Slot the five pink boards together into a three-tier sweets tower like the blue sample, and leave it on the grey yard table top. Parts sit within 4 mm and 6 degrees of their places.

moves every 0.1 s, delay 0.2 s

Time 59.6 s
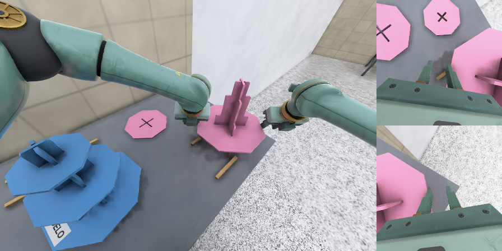C545 R577600342504590543600498493034e625560266 L502598347498590544600504496033e442516302 E500546

L509506496
hold
hold
R503498498 L500501498
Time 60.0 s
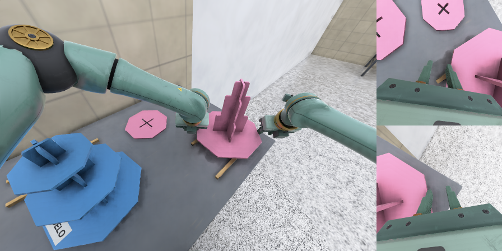C545 R577607342504590544600499494034e624564265 L502606348498590544600504496033e443521304 E500546

R513488498 L491499499499501497500
R511465503499499500500 L482493501498501498500
R499445509499500498500 L475485504497500498500
R487437513498501496500 L471486508496498498500
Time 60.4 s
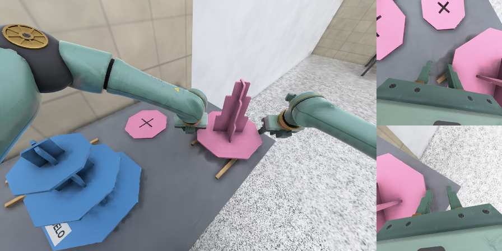C545 R580604342502590543600501495036e626561264 L499606347500590543600502495036e438520303 E500546

R481438515498502496500 L468492510495498499500e474495496
R476441516498503497500 L467496511495498500500
R471443517498503498500 L467498510495498500500
R464447518497504498500 L467500510496498499500
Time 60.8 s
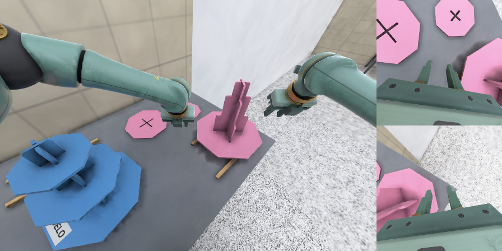C545 R575579347507591541600496493036e619551278 L487601351501593538600500497036e427518302 E500546

R458452518497504498500 L467501510497498499500
R452460518497504499500 L466502510497498500500
R447468518498504499500 L466502509498498500500
R442479518498504500500 L467503509499498500500
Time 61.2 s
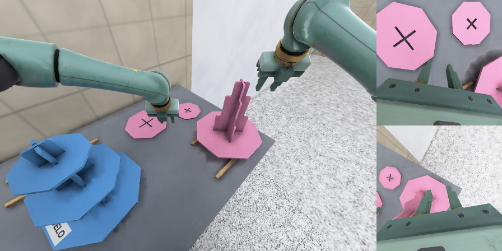C545 R562561354511592537599493488036e607539290 L475601355502594533600499499036e419520301 E500546

R438489517498503501500 L466504509e481504494
R437501516498501501500 L466504509499499500500
R437511514499499501500 L467504508
R438522512500497502500 L467504508500499500500
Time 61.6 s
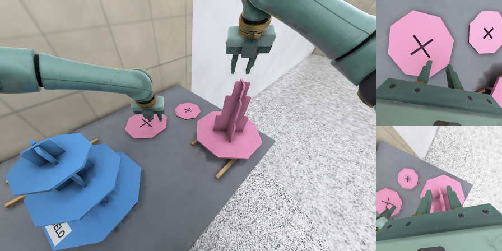C545 R536551363514594532598492483036e577526303 L460603359501595531600499502036e408523298 E500546

R441530509500496502500 L467505507501499501500
R445538507501495502500 L467504507502499501500
R448543505502493502500 L466504506e484505492
R452549503502492503500 L466504506502499500500e484504491
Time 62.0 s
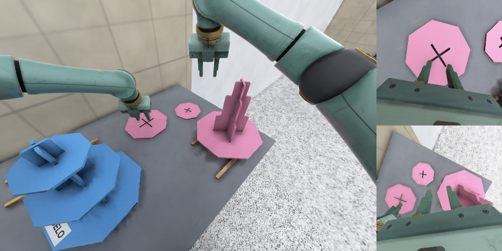C545 R511560367511595531599493487036e555532305 L446605362500595531600499503036e400526295 E500546

R456552501503492503500 L466503506502499500500
R461556499504493504500 L466504505503499501500
R465557498504493504500 L466503504503499501500
R471555497504493504500 L468502503504500501500
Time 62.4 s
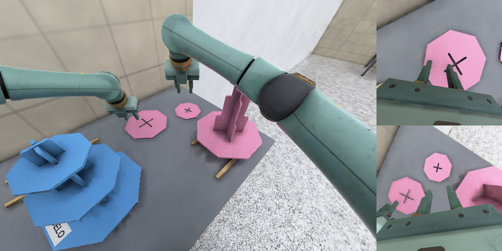C545 R491580368505594534600496497036e543543304 L432607365500594533600499504036e393529291 E500546

R477550497503494504500 L472500502504500501500
R485538497503496503500 L479500501
R491526498502497502500 L487500501502500500500
R496514499 L494500500
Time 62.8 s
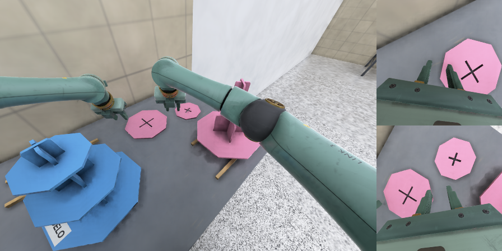C545 R480601367497593537600501505036e539554302 L419608366498592538600500505036e387531286 E500546

hold
hold
hold
R500500499
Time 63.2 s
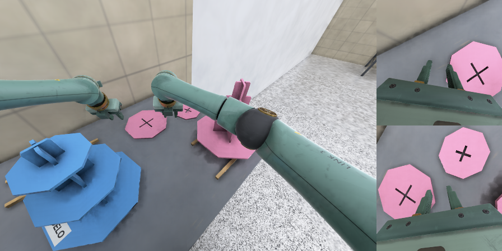C545 R478606367496592538600502507036e538556301 L416608367499592539600500504036e386531285 E500546

R500501499
R504506501 L499502500
R508512504501501499500 L498506500500499500500
R509517505 L499511501e504502504
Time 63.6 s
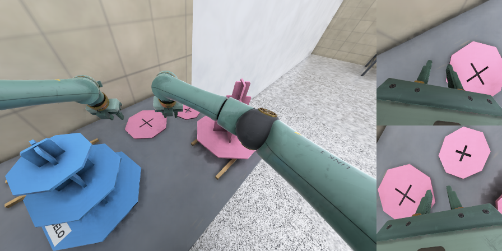C545 R479607367495592538600502507036e539557301 L416609367498592539600500504036e386532285 E500546

R507519504501501498500 L499514501
R503518502 L500514500
R500514500 L501513499e500511501
R499508499 L501508499e499510500
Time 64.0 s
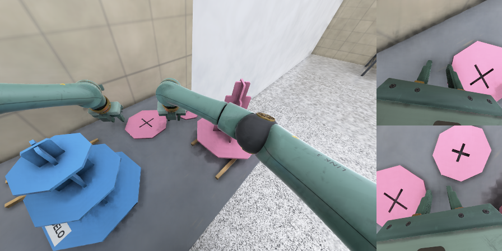C545 R481615369498592539600500506036e538560300 L416614367498592539600500505036e387533287 E500546

R500504499 L500504499e499508500
Le499504500
hold
L500500500
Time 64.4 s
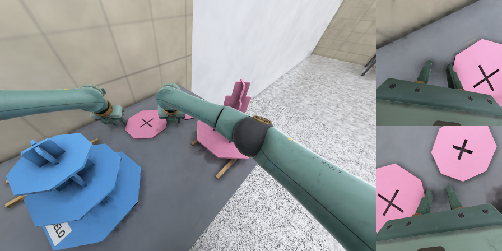C545 R481617369498592540600500506036e537561300 L416617367498592539600500505036e387536287 E500546

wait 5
L501500500
hold
hold
R497501499 L503501501
R493501499 L506501501
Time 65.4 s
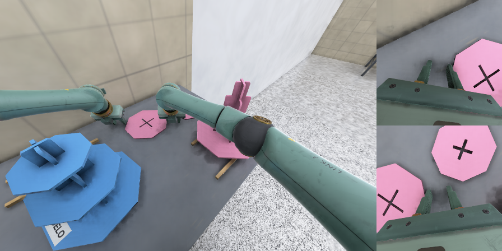C545 R481617369498592540600500506036e537561300 L416617367498592539600500505036e387537287 E500546

R490501499 L509501501500500500500
R490501499 L510501501
R493501499
R494499499 L506499500
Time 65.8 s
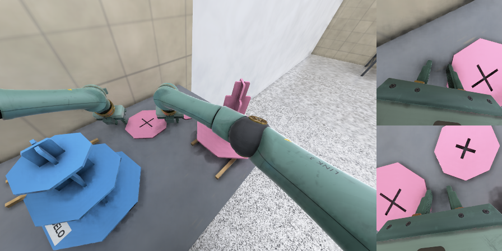C545 R479617369499592540600499505035e534560299 L418617368497592539600501506035e389537288 E500546

R492492500500499502500 L506491500501500499500
R491480500502498502500 L507479498502499499500
R492464499505496503500 L508462494505497500500
R494453497508494504500e525486511 L510451489508495500500
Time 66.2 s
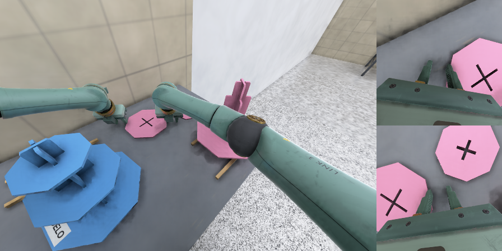C545 R479614369499591540600498506035e534559299 L418613367496592540600502507034e388535287 E500546

R499449495508493504500 L516448486509495500500
R504450491507493504500 L521450484508496499500
R510453487506494504500 L527452480507496499500
R514454484506494504500 L530453479506497499500e502473492
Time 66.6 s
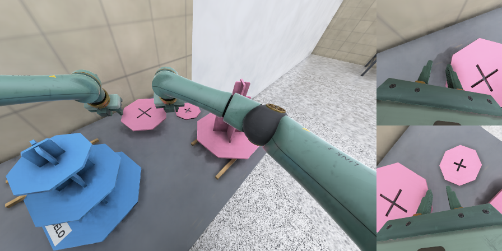C545 R481595369495586550599499513034e546554304 L421594362490586550599503515034e384525281 E500546

R517456482505494504500 L534455477506497499500
R519457480505495504500 L536457476505497499500
R521460479504495504500 L538460475505498499500
R522460477504495503500 L538462475504499498500
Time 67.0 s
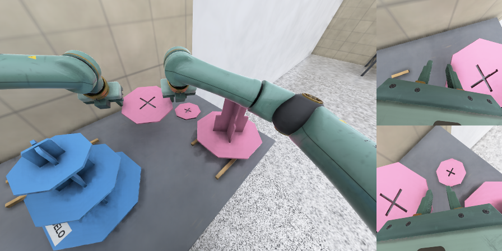C545 R490580364490582556598499518034e559550305 L430578354485582556598503521034e384517279 E500546

R524462476503495503500 L540463474504499498500
R525463475503495503500 L541465473504498498500
R526466474502495503500 L543466473504499499500e530463498
R527467472502496503500 L544467472503499499500
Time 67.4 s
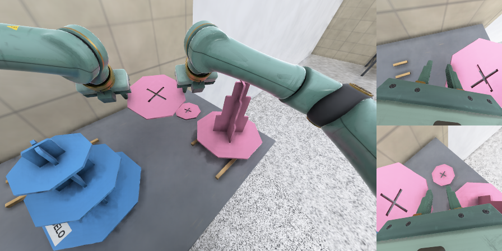C545 R504563355486577562597499523034e579542304 L445562343482578560597503526034e393502278 E500546

R528469471502496503500 L544469471503499498500
R529471470502496503500 L545471470504499498500
R530474470502495503500 L545474470504500498500e537473493
R531477468501496503500 L547477469503500498500e536480496
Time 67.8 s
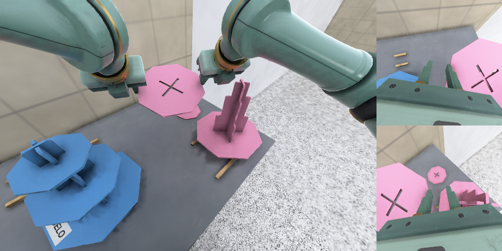C545 R517552347484575565597498525034e590537300 L459551333479575562596503529033e403490277 E500546

R530483468501496503500 L546482469502500498500e534487501
R527488468 L543486471502501498500e535488500
R518495473500497503500 L535493477502501498500e528493502
R508499479 L527497485e520500506
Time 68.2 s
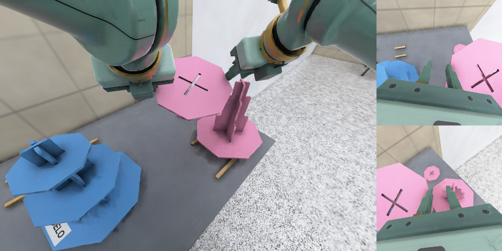C545 R534543335482572567596498528034e609532287 L476542318476573565595503532033e422479274 E500546

R499502487 L517500493e510504507
L511499499
R490500494
hold
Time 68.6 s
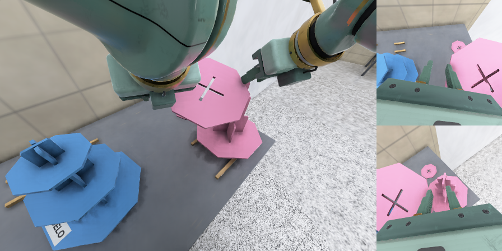C545 R539543330482572567596498528033e614532283 L481542314475572565595504532033e427479275 E500546

R490500495
hold
hold
B501493505
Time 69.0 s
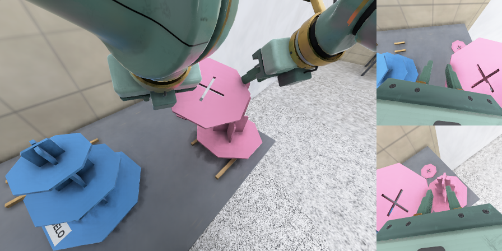C545 R539543330482572567596498528033e614532283 L482542314475572565595504532033e427479275 E500546

B502482513
B504470522
B506460530
B508452536
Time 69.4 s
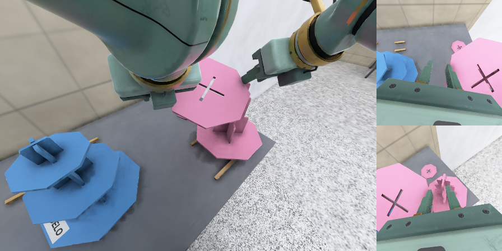C545 R539543330483572568596497527033e614532282 L482542314475572565595504532033e427479275 E500546

B509447539
B509445540
B508447540
B507452536
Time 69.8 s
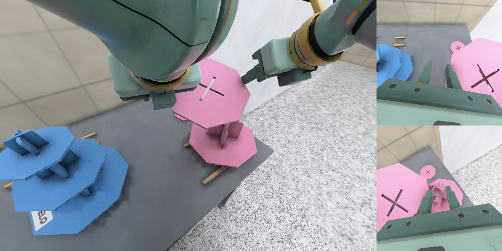C545 R539543330483572567596498527033e613532281 L482542314475572565595504532033e426479276 E500546

B506460530
B504471521
L506498501 B502483512
hold
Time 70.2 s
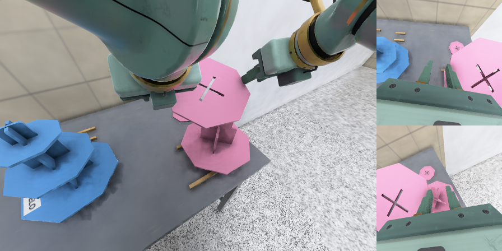C545 R539543330482572567596498528033e614532283 L481542314475572565595504532033e427479275 E500546

hold
B500499500
B501498501
B501497502
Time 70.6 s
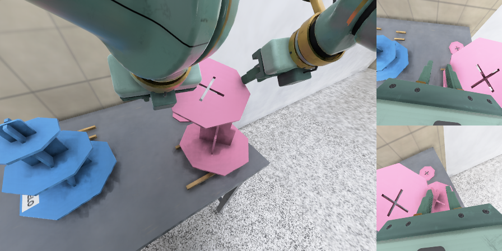C545 R539543330482572567596498528033e615532283 L482542314475572565595504532033e428479275 E500546

B500497503
B500496503
B501495504
B501494504
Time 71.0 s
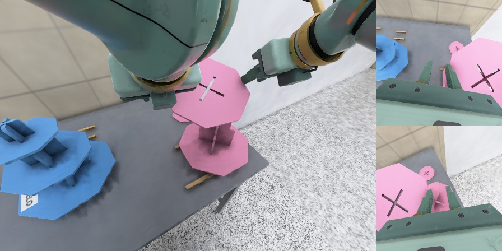C545 R539543330482572567596498528033e614532283 L482542314475572565595504532033e428479275 E500546

B501494505
B501493505
B501493506
B501492506
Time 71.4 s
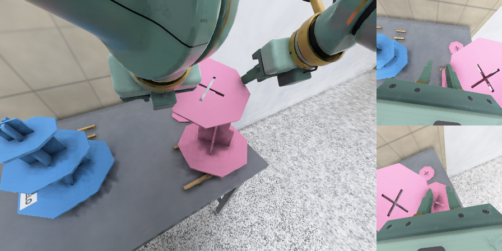C545 R539543330482572567596498528033e614532283 L482542314475572565595504532033e427479275 E500546

B501491506
B501491507
B501491507
B501490507
